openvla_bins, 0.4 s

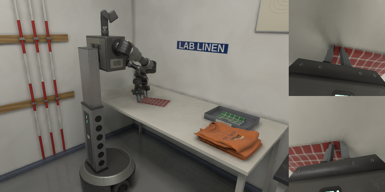R -54 53 2081, 9 95 29, -92 -3 40, 22. L 11 4 2226, 9 96 28, 92 3 -40, 21. Base. Camera 736, 1 -95 -32

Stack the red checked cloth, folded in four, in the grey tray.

131 128 127 127 129 126 33 130 129 126 127 128 127 32 128 128 128
